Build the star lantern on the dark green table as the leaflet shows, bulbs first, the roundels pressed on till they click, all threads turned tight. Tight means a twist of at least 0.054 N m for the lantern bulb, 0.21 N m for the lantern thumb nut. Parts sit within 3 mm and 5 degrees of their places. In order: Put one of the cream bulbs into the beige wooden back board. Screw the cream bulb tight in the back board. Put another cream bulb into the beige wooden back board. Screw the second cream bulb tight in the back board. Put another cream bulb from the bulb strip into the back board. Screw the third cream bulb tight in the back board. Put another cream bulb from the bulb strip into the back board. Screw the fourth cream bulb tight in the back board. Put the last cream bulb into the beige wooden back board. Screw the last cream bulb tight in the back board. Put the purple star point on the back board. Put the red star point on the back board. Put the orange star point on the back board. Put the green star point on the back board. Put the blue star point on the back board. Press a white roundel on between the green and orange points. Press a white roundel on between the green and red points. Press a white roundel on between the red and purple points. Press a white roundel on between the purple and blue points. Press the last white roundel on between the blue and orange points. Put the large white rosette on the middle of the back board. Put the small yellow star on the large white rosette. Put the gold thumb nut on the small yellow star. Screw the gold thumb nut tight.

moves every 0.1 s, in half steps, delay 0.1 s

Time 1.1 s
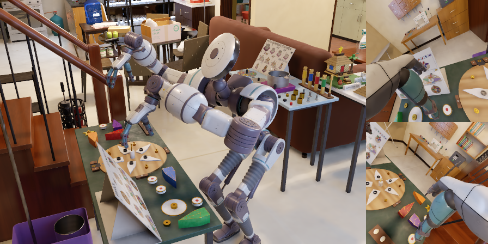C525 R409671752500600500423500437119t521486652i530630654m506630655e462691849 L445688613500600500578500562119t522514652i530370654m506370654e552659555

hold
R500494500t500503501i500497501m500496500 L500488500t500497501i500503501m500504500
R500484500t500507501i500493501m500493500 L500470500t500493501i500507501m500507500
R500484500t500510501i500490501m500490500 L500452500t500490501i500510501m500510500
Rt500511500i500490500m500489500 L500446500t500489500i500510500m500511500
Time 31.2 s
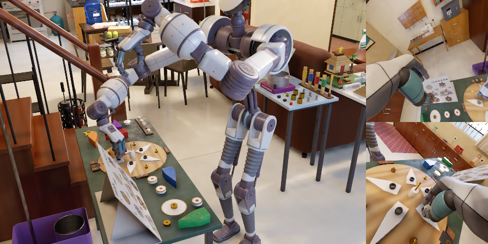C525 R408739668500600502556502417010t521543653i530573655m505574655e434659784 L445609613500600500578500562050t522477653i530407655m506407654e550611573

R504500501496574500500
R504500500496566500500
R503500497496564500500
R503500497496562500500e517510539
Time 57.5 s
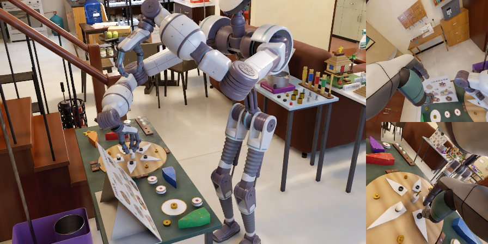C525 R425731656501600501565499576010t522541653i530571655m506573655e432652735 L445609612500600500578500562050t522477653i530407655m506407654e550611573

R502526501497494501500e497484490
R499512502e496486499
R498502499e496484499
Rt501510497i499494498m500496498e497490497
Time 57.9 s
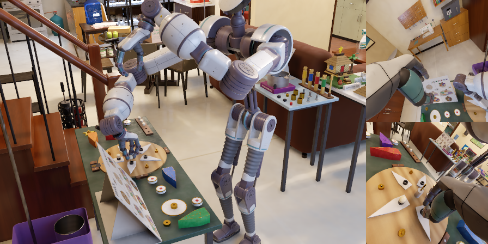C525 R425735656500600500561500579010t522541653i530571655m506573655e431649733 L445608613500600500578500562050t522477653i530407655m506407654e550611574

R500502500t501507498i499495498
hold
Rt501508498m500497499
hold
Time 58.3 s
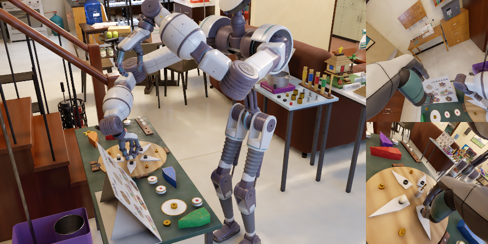C525 R425736656500600500561500579011t522541653i529571654m506573654e431648733 L445609613500600500578500562050t522477653i530407655m506407654e550611573

hold
hold
R500502500
R500506500
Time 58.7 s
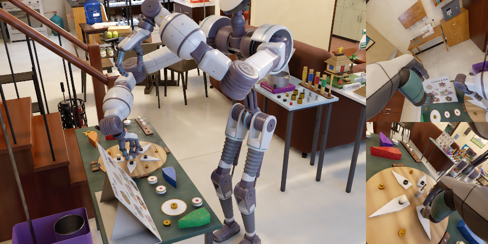C525 R425736656500600500562500579011t522541653i529572654m506573655e431648733 L445609613500600500578500562050t522477653i530407655m506407654e550611573

R500510500
R500510500
R498508499500504500500
R498506499500514500500
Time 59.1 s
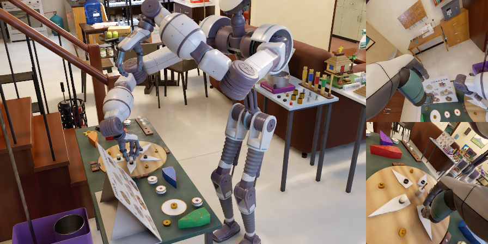C525 R425738656500600500562500578011t522541653i529572654m505573655e431650733 L445609613500600500578500562050t522477653i530407655m506407654e550611573

R499504502500530500500
R501504503500552500500e496510526
R503504503500576500500t501509497i500494498m501495498
R503504503498598499500t501510497
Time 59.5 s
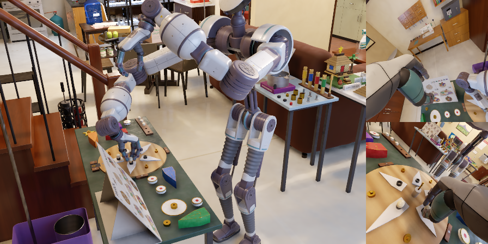C525 R425738656499600501586501550010t522541653i529571654m506573655e431652738 L445609613500600500578500562050t522477653i530407655m506407654e550611573

R503504503498612499500t501511497i500493498e493520598
R503504503496616499500m500495498
R504502501496616499500e499510622
R504502501496614499500
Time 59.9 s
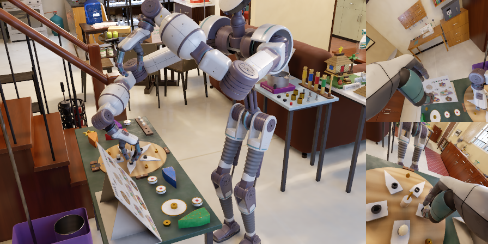C525 R426738656498600502595502470010t522542653i530571654m506573655e430655760 L445609613500600500578500562050t522477653i530407655m506407654e550611573

R503502499494608498500e506496616
R503500499494594498500
R503500499494580498500
R503500499496574500500
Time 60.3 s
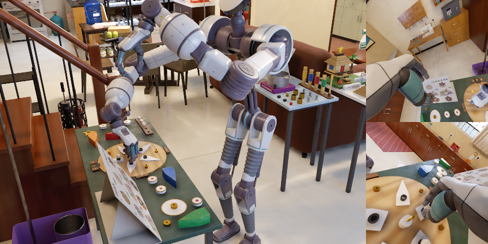C525 R427738656500600502553502415010t522542653i530571654m506573655e431654780 L445609613500600500578500562050t522477653i530407655m506407654e550611573

R503500499496570500500
R503500497496564500500e520522547
R503498497496562499500e532556543
R503498497496564499500e542576536
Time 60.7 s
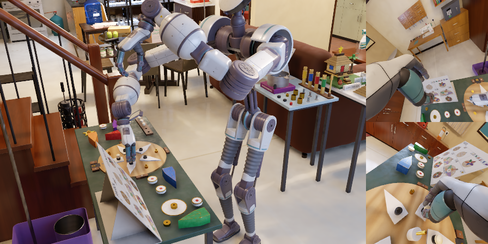C525 R427738655501600501507501400010t521542653i530571654m506573655e434658789 L445609613500600500578500562050t522477653i530407655m506407654e550611573

R501500496497568501500e545580527
R499498497499570504500
R499498497499570502500
R500500496499578502500
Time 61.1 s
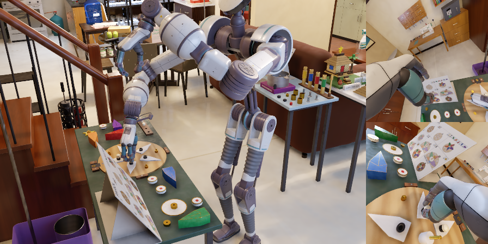C525 R427739655501600500457501410010t522542653i530571654m506573655e442672792 L445609613500600500578500562050t522477653i530407655m506407654e549611573

R500498496499588502500
R497498497501598503500
R497498497501608503500e540578415
R497498497501608503500e535566400
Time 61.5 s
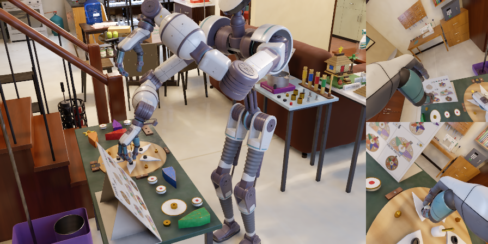C525 R426739654502600499409501459010t522542653i530571654m506573655e450687781 L445609613500600500578500562050t522477653i530407655m506407654e549611573

R497498497503596503500e525546400
R498498499504570501500
R500498500504536501500
hold
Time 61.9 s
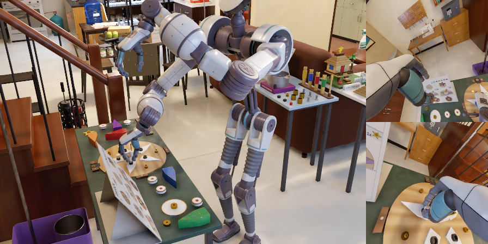C525 R426739654501600499400501509010t522542653i530571654m506573655e455695767 L445609613500600500578500562050t522477653i530407655m506407654e549611573

Rt501509498i499495498
Rt501510497i499494498
Rt500506499i500497499m500497499
R504500501t500501500i500499500m500499500
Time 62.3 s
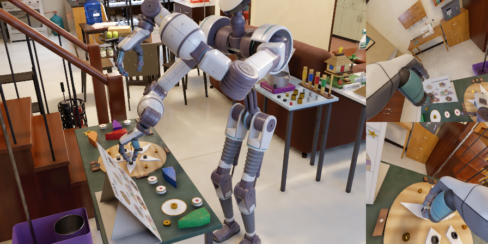C525 R426739654500600500400500510010t522542653i530571655m505573655e455695766 L445609613500600500578500562050t522477653i530407655m506407654e550611573

R506502502t500499500i501500500m500501500
R503502503500496500500i500501500
R501502503500490500500t500499500m500501500
R502502501500478500500t500499500i500501500m500501500
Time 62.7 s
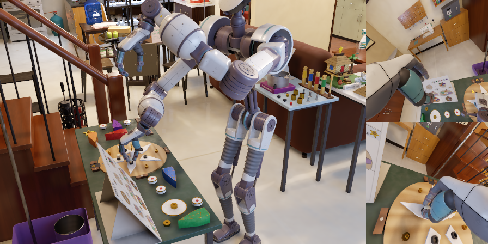C525 R427739654500600500400500506013t522540653i530573655m505575655e455695767 L445609613500600500578500562050t522477653i530407655m506407654e550611573

R501502503500458500500t500495500i500504500m500505500e480472546
R501500503500434500500i500508499m500507499
R502500505500414500500t499497500i499508499m501506499
R502500505498398499500i499504500m500502500e463426593
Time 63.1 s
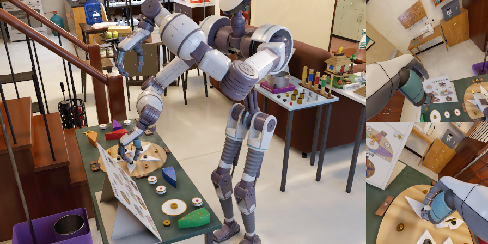C525 R427739655499600502407500462024t522536653i530580654m506581654e450687779 L445609613500600500578500562050t522477653i530407655m506407654e550611573

R502498505496394499500m500499500
R498496506496404499500i500498500
R500500504497414497500
R499500504497422497500
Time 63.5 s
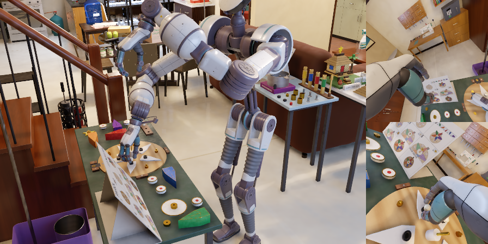C525 R428739656499600502455501411024t521536653i530580654m505580654e442672792 L445609613500600500578500562050t522477653i530407655m506407654e550611573

R495498502497430497500
R497498503499436497500e469446492
R497498501499438497500
R496498500499438497500
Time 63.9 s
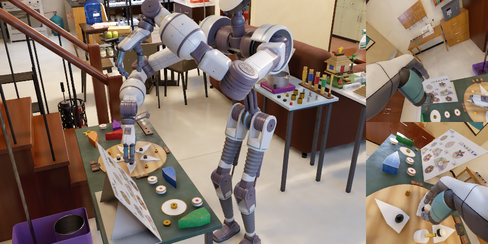C525 R427739656498600501503501400024t521536653i530580654m505580654e436661791 L445609613500600500578500562050t522477653i530407655m506407654e550611573

R496500500501436498500
R496498500501436498500
R496498499501430498500
R496498499501422498500e490504434
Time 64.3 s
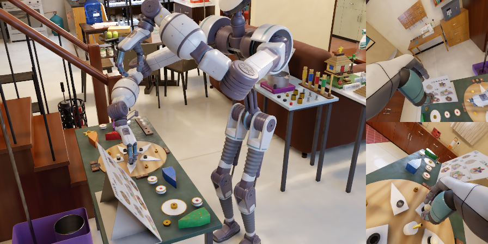C525 R426739657499600500549501413024t521536653i530580654m505580654e434660783 L445609613500600500578500562050t522477653i530407655m506407654e550611573

R498500499501416498500
R496500499503406499500
R497500497504396500500e489496382
R496498494504388500500
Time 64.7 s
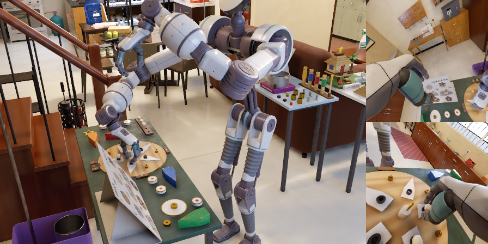C525 R426739657499600499593500464023t521536653i530579654m505580654e432661764 L445609613500600500578500562050t522477653i530407655m506407654e550611573

R496498494504386500500e493474372
R498500495504386501500e496466380
R498496495504388501500
R498494495506402502500
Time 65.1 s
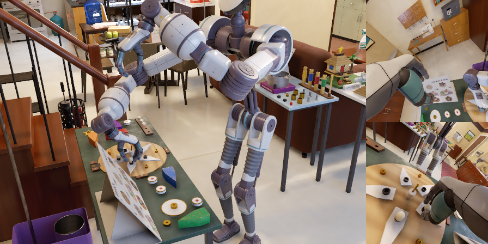C525 R425739656501600498589500545023t521536653i530579654m505580654e432656741 L445609613500600500578500562050t522477653i530407655m506407654e549611573

R500498496505420504500e505476439
R499500497503446503500
R499498497502470501500e496478477
R502502501502488501500
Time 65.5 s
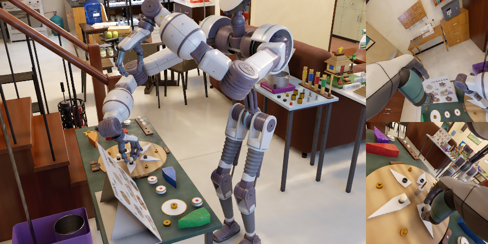C525 R425739655500600499563500578023t521536653i530579654m505580654e432652733 L445609613500600500578500562050t522477653i530407655m506407654e550611573

R500498500502496501500
hold
hold
R500502500t500501500m500499500
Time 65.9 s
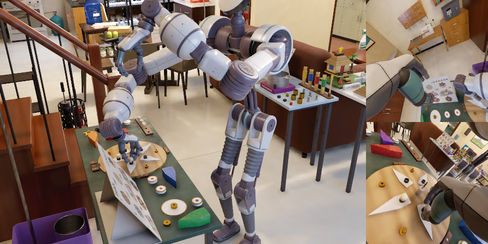C525 R425738655500600500561500579023t521536653i530579654m505580654e432651732 L445609613500600500578500562050t522477653i530407655m506407654e549611573

R500502500500502500500t500505500i500497500m500495500
R500500500500504500500
R500500500500506500500t500505500i500497500m500495500
R500500500500516500500t500505500i500496500m501500500
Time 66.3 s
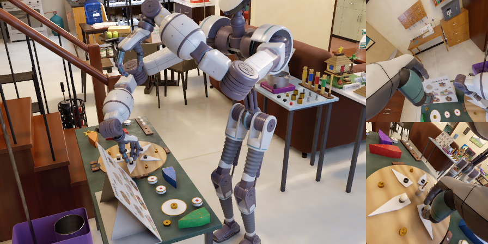C525 R425739655500600500563500577015t521541653i530577654m505576655e432651732 L445609613500600500578500562050t522477653i530407655m506407654e549611573

R499500502500530500500t500504500
R499502502500552500500t500500499i500501500m500499499e497510529
R501502503498572499500t501504498i500499499m500496499
R500502504498592499500t501508497i500496498m500495498e495518573
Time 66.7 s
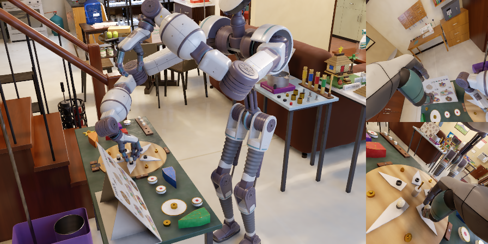C525 R425739655500600501587500550014t521542653i530576654m506576654e431654738 L445609613500600500578500562050t522477653i530407655m506407654e549611573

R502502505498608499500t501511497i500494498m500495498
R503500503498614499500m500496499e495516614
R503500503496614499500
R503500503496612499500e503504628
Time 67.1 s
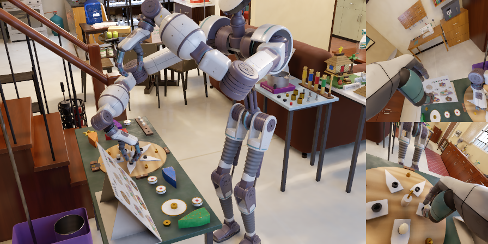C525 R426739656499600502596501471011t521543653i530575654m506575654e430657759 L445609613500600500578500562050t522477653i530407655m506407654e549611573

R503500503494610500500
R504500501494596500500
R504500500494580498500e507488580
R504500500496572499500
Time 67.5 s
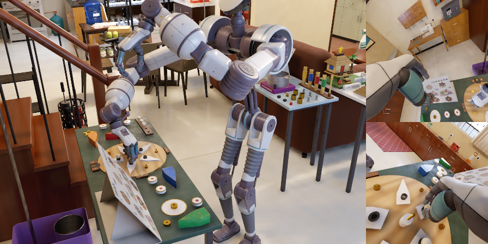C525 R426739656500600502553501415011t521544653i530575654m506575655e431656780 L445609613500600500578500562050t522477653i530407655m506407654e549611573

R504500500496570500500
R504500500496566500500e516508547
R505498498497562501500e529540542
R503498497497564501500e540568535
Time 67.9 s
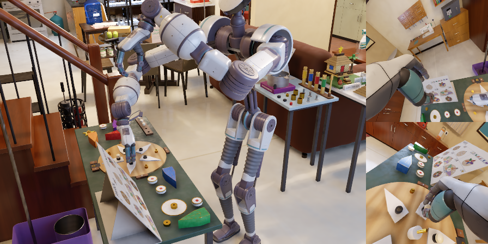C525 R427739656501600501506501400011t521544653i530575654m506575655e434658790 L445609613500600500578500562050t522477653i530407655m506407654e550611573

R503500497497566501500e541572527
R501498498499566502500
R499498497499568502500
R500500496499576502500
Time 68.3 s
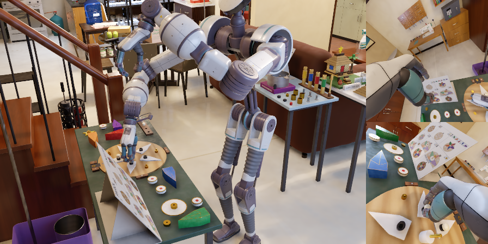C525 R427740656502600500458501409011t521544653i530575654m506575655e442670793 L445609613500600500578500562050t522477653i530407655m506407654e550611573

R501500496501586503500
R500498496501596503500
R498498495501606503500e539578419
R498498495501608503500e535568402
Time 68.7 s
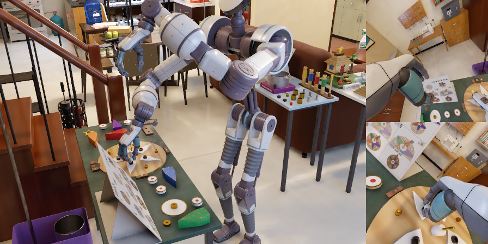C525 R427740655502600499410502457011t522544653i530575654m506575655e450686782 L445609613500600500578500562050t522477653i530407655m506407654e549611573

R499498497503598503500e525550398
R499498497505574504500
R501498498505538504500
R500498500504512501500
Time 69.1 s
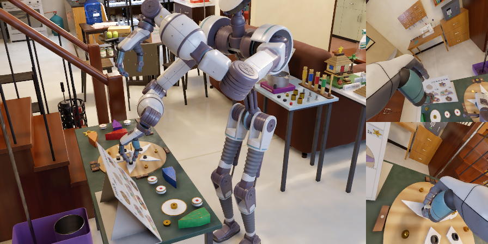C525 R427740654500600499400501509011t522544653i530575654m506575655e454694767 L445609613500600500578500562050t522477653i530407655m506407654e549611573

Rt502509498i499494499m500495498
Rt502508498i499495499m500496498
Rt501505499i500497499m500498499
Rt499501499i500499499m501500500
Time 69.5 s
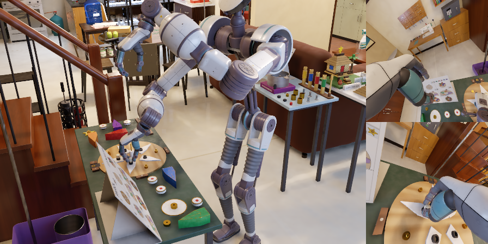C525 R426740654500600500401500510011t522543653i530575654m505574654e454694766 L445609613500600500578500562050t522477653i530407655m506407654e549611573

R500498500499498502500t499500499i500500499m500501500
Rt499499500i500501500m500501500
R500498500500492500500i500501500m500502500
R502500501500478500500t500499500i500502500m500502500e487482523
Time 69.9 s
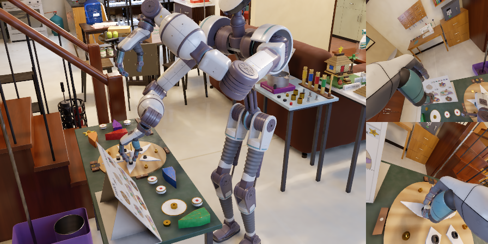C525 R426739654500600500400500507014t522541653i530576654m505576655e454694767 L445609613500600500578500562050t522477653i530407655m506407654e549611573

R501500503500460500500t500497500i500503500m500504500
R501500503500436500500m500503500
R501500503500416500500t500497500
R502500505500400500500t500498500e462428590
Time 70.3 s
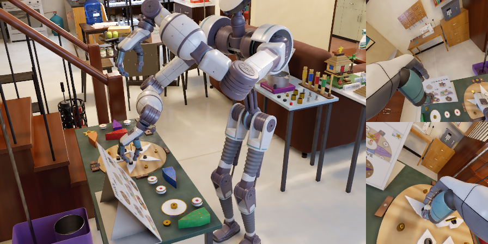C525 R427740655499600501407500464020t522539653i530579654m506580655e449686779 L445609613500600500578500562050t522477653i530407655m506407654e550611573

R500498504499394497500t500498500
R500500504497402497500i500500501
R499500504497412497500
R499500504497420497500
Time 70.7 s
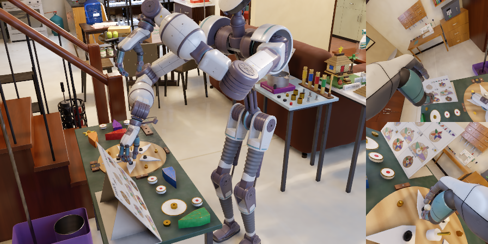C525 R427740656499600502454501411022t522537653i530580655m506580655e442671791 L445609613500600500578500562050t522477653i530407655m506407654e549611573

R497498503497428497500
R497498501497432497500e469440492
R497498501499434497500e461430478
R495498502499436497500e464434466
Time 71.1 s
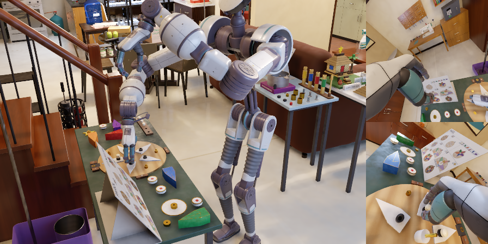C525 R427739656498600501504501400022t522537653i530579655m506580655e435658790 L445609613500600500578500562050t522477653i530407655m506407654e550611573

R495500502501436498500
R494498500501436498500
R498500499501430496500
R498500499501422496500e492512434
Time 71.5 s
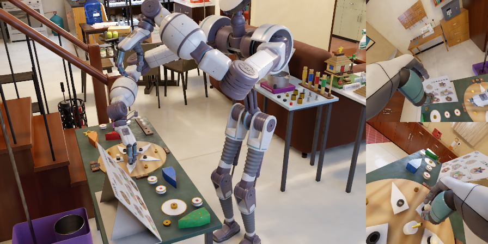C525 R426740657499600500550501414022t522537653i530579655m506580655e432655782 L445609613500600500578500562050t522477653i530407655m506407654e550611573

R497498497501416498500
R497500497503404499500
R497500497504392501500e493498381
R496496494504388501500
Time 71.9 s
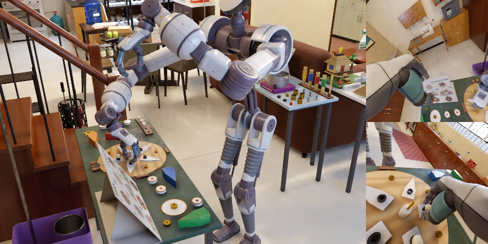C525 R425740657499600499594500466022t522537653i530579655m506580655e430657763 L445609613500600500578500562050t522477653i530407655m506407654e550611573

R498496495504388500500e501484373
R500500496504386500500
R498498495506388502500e505478395
R498498493506404502500
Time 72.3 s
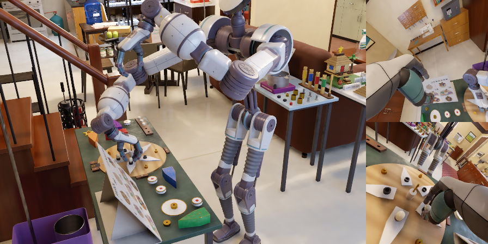C525 R425739656501600498588500547022t522537653i530579655m506580655e431653740 L445609613500600500578500562050t522477653i530407655m506407654e549611573

R500498496504422501500
R501498498504448501500
R501498498503472503500
hold
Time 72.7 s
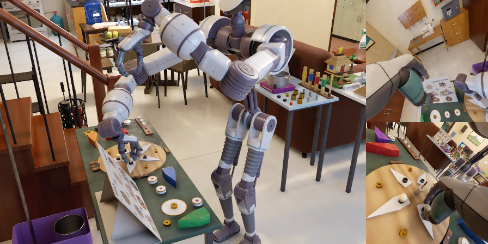C525 R425739655500600500563500578022t522537653i530579655m506580655e432651732 L445609613500600500578500562050t522477653i530407655m506407654e549611573

R500500500502496501500
hold
R501500498500500500500
Rt500501501i500497500m500498500
